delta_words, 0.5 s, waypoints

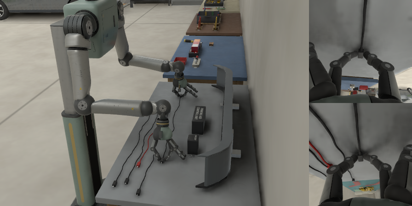R 2 877 1285, -4 94 -35, 98 -3 -18, 12, tips 0 -16 145, 23 100 132, 0 14 147, -23 100 132. L 141 876 2008, 8 94 33, -98 2 19, 12, tips 0 16 145, 23 -102 129, 0 -14 147, -23 -102 129. Base. Camera 896, -2 42 91, 100 4 0

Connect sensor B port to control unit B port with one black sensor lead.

R up 2 near 1 tipaway 0 close 12t500537475i500493505m500449457r500493505 L up 2 tipaway 0 close 12t500462474i500507506m500551455r500507506 B500500500
